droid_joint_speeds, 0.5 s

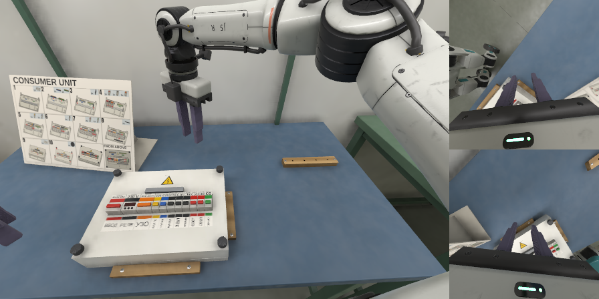R joints 113 5 -117 54 -57 85 100, 574 -63 160, 0 0 -100, -85 -52 0, 39. L joints 104 64 -90 111 100 -99 -9, 412 307 150, -1 0 -100, 83 55 0, 40. Torso joints 347. Base. Camera 150 -25 473, 71 -23 -67, -30 -95 0

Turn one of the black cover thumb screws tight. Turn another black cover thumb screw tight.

[-0.06, 0.21, 0.19, 0.33, -0.23, -0.01, -1.84, 0.69, -0.03, -0.39, -0.11, -0.34, -0.03, 0.14, 1.80, 0.69, 0.000, 0.000, 0.000, 0.000]
